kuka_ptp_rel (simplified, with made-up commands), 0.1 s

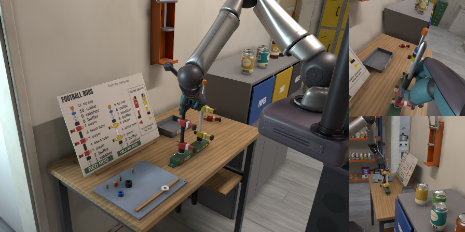R joints -5 55 52 113 93 -86 11, 449 185 211, 41 6 -91, 21 -98 3, 3, tips 15 34 124, 16 60 125, 7 45 62, -10 43 56, -22 42 50. Torso joints 721. Base. Camera -320 895 652, 69 -60 -41, -64 -77 4

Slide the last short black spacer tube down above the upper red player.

GRIP(8.0)
SET_thumb({thumb_x -0.1, thumb_y -2.6, thumb_z 0.1})
SET_index({index_x -0.1, index_y 2.4, index_z 0.1})
